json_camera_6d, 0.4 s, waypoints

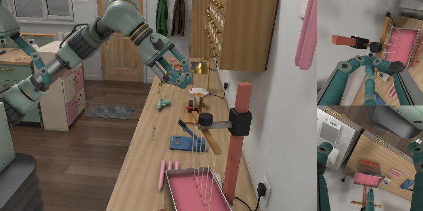R -308 -47 550, -2 91 41, 10 -41 91, 142, tips 0 -82 147, 71 41 147, -71 41 147. L 66 -63 740, 67 73 12, -58 62 -53, 0, tips 0 7 147, 7 -4 147, -7 -4 147. Camera 1746, 2 -91 -41
{"right": {"position": [-0.308, -0.047, 0.550], "rotation": [-0.994, -0.059, 0.087, 0.103, -0.406, 0.908], "gripper": 0.142, "thumb": [0.000, -0.082, 0.147], "index": [0.071, 0.041, 0.147], "middle": [-0.071, 0.041, 0.147]}, "left": {"position": [0.066, -0.063, 0.740], "rotation": [0.458, -0.285, -0.842, -0.585, 0.617, -0.527], "gripper": 0.000, "thumb": [0.000, 0.007, 0.147], "index": [0.007, -0.004, 0.147], "middle": [-0.007, -0.004, 0.147]}}

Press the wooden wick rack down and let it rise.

{"right": {"position": [-0.308, -0.046, 0.550], "rotation": [-0.995, -0.058, 0.087, 0.103, -0.406, 0.908], "gripper": 0.142, "thumb": [0.000, -0.082, 0.147], "index": [0.071, 0.041, 0.147], "middle": [-0.071, 0.041, 0.147]}, "left": {"position": [0.100, -0.035, 0.743], "rotation": [0.459, -0.285, -0.841, -0.584, 0.616, -0.528], "gripper": 0.000, "thumb": [0.000, 0.002, 0.145], "index": [0.002, 0.000, 0.144], "middle": [-0.002, -0.001, 0.144]}}
